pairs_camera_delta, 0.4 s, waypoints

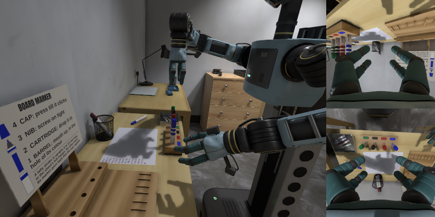R 52 -110 694, -4 94 33, 2 33 -94, 60, tips 19 -38 120, 19 38 120, -19 38 120, -19 -38 120. L 67 126 515, -75 28 60, -54 27 -80, 45, tips 19 30 131, 19 -30 131, -19 -31 131, -19 30 131. Base. Camera 415, 4 -94 -34

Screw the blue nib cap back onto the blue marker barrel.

done
